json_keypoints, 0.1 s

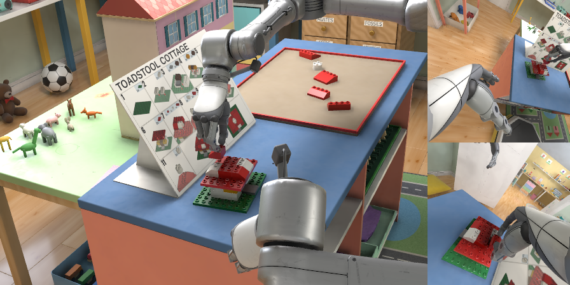R 671 -138 102, -4 7 -100, 44 90 4, 8, tips 17 34 122, 19 68 124, 7 48 68, -11 47 61. L 603 298 176, -53 -63 -57, -83 25 50, 104, tips 9 10 133, 25 -112 135, 6 -113 135, -11 -113 131. Base. Camera 719 974 716, -3 -88 -48, -100 7 -7
{"right": {"points": [676.1, -145.6, 221.9, 664.8, -149.9, 101.7, 677.0, -125.2, 102.9], "thumb": [17.0, 34.4, 122.2], "index": [18.6, 67.8, 124.3], "middle": [7.2, 48.3, 67.9], "ring": [-10.7, 46.6, 60.6]}, "left": {"points": [667.0, 373.1, 244.7, 551.9, 313.4, 207.2, 654.4, 282.8, 145.2], "thumb": [8.8, 9.9, 133.1], "index": [24.9, -112.4, 134.9], "middle": [6.5, -112.6, 135.3], "ring": [-11.4, -113.1, 131.3]}, "base": [0.0, 0.0, 0.000]}

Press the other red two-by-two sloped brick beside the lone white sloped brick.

{"right": {"points": [675.8, -145.0, 213.2, 666.2, -146.0, 93.2, 675.1, -128.1, 94.0], "thumb": [18.0, 42.4, 119.6], "index": [20.0, 58.8, 120.3], "middle": [7.2, 48.1, 68.1], "ring": [-10.7, 46.7, 60.5]}, "left": {"points": [667.2, 373.7, 244.2, 552.1, 314.0, 206.9, 654.5, 283.2, 144.8]}, "base": [0.0, 0.1, 0.000]}
